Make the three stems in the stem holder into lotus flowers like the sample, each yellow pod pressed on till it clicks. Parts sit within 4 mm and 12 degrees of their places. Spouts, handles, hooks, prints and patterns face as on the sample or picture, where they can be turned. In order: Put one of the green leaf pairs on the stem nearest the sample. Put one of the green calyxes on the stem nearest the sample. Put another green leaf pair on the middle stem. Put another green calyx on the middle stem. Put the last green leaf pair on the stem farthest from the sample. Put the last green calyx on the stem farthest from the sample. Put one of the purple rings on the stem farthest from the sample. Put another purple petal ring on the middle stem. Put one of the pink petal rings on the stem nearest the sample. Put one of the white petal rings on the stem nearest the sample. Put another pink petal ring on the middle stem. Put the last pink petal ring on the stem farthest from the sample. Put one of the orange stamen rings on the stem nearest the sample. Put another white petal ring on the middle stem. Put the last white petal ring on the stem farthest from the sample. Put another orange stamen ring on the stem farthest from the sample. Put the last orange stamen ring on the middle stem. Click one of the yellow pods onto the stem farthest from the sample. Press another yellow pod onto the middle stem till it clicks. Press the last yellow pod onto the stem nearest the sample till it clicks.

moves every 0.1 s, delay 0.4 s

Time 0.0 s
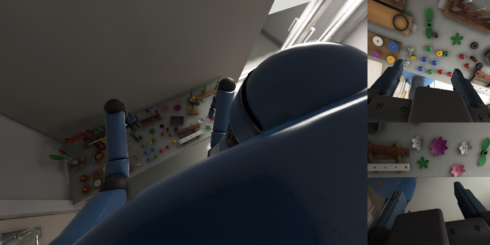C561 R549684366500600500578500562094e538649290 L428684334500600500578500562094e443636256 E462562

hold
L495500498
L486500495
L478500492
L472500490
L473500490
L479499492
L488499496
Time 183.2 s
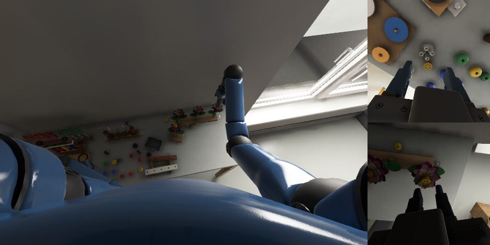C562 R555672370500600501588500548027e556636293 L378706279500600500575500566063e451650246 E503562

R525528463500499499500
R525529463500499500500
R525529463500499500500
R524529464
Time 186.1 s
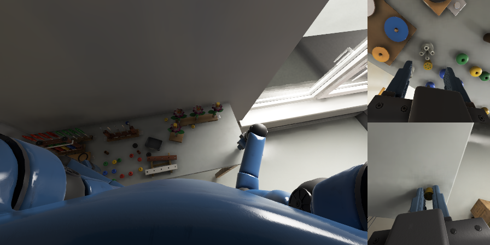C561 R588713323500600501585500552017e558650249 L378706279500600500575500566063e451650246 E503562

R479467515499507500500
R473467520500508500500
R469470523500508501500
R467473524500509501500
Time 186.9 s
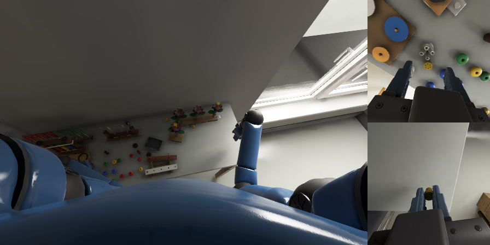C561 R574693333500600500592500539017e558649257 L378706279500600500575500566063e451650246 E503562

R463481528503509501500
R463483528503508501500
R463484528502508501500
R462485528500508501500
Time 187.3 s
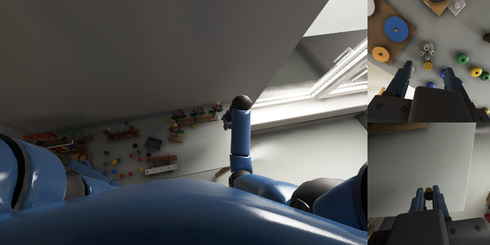C561 R558682344501600500597499526017e556646269 L378706279500600500575500566063e451650246 E503562

R462487527499508501500
R463490526498508500500
R466493524498508500500
R475495518499506500500
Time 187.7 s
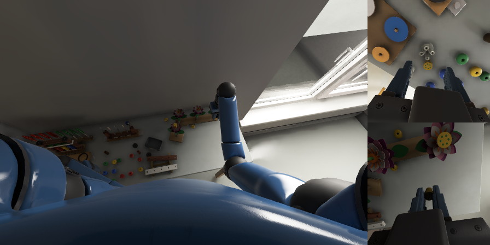C561 R543676355500600503599499515017e552643278 L378706279500600500575500566063e451650246 E503562

R484498512500503501500
R492499506
R498499502501501500500
hold
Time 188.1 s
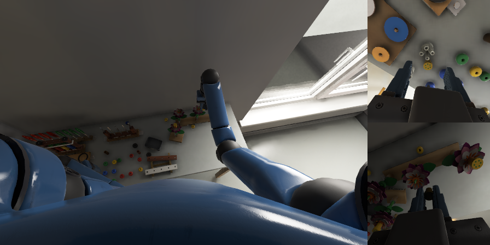C562 R525671368500600500600500501017e543634294 L378706279500600500575500566063e451650246 E503562

R500500499500500500500
R500500499
R500503500
R500507500499501500500
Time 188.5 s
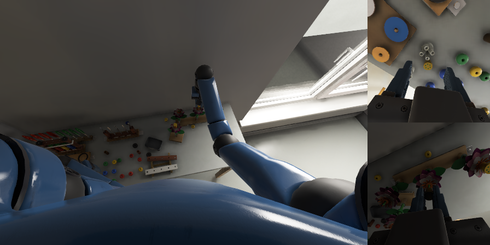C561 R522671370500600500600500499017e542633295 L378706279500600500575500566063e451650246 E503562

R500508499
R500508499
R500509500
R500509500
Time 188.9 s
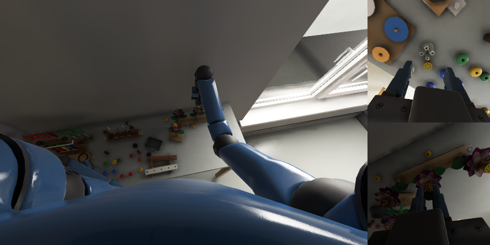C561 R522672370500600500600500499017e542633295 L378706279500600500575500566063e451650246 E503562

R500510500
R501513499
R501513498
hold
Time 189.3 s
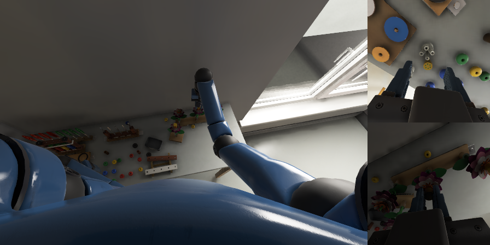C561 R521676370500600499600500498017e542633295 L378706279500600500575500566063e451650246 E503562

R501513500499500500500
hold
hold
hold
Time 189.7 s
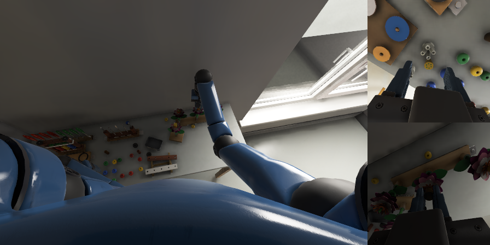C561 R521676371500600501600500498017e542633296 L378706280500600500575500566063e451650248 E503562

R501504498
R502497498
R501496500
hold
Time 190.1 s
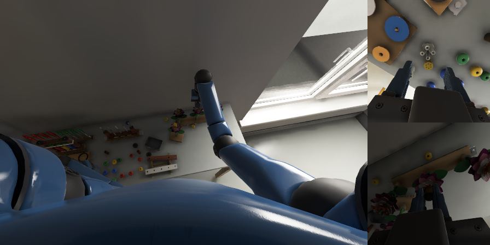C561 R521677371500600501600500498017e542633295 L378706280500600500575500566063e451650247 E503562

hold
R500498498
hold
hold
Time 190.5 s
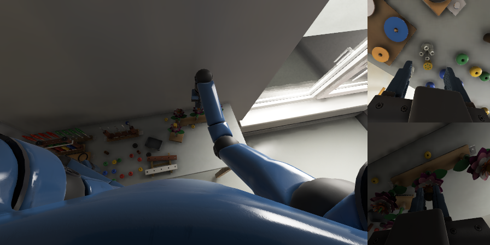C562 R522676370500600500600500498017e542633294 L378706279500600500575500566063e451650246 E503562

hold
R500502500
R500504500
hold
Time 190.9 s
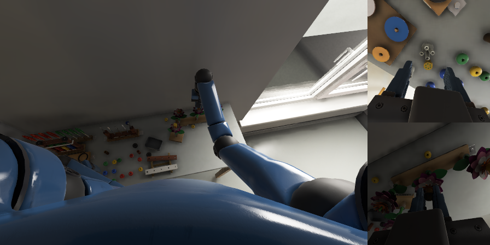C561 R522675370500600500600500498017e542633294 L378706279500600500575500566063e451650246 E503562

hold
R500500499500500500510 L500500500500500500464
R500500499500500500509
hold
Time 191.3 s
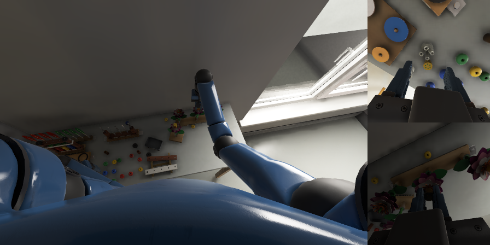C562 R522676370500600500600500498017e542633294 L378706279500600500575500566063e451650246 E503562

hold
R500500500
hold
R501498500 L500500500500499500500
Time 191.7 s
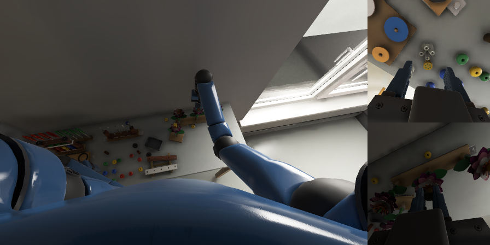C561 R522676370500600500600500498017e542634294 L378706279500600500575500566061e451650246 E503562

R501490499 L501500499500494500500
R503483496 L502500499500488500500
R513488484501500500500 L502500498500485500500
R524499471502500500500 L502499498500485500500
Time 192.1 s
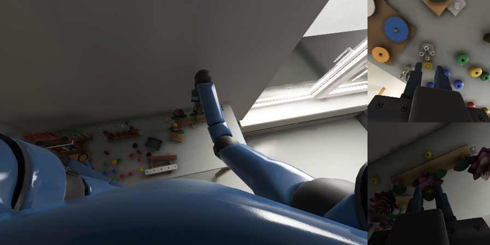C561 R522676370500600500600500498026e542634294 L378706279500600500575500566027e451650246 E503562

R529509465 L503499498500485500500
R530516464 L503499498500486500500
R529521464499500500500 L501500499500492500500
R528522465497500500500
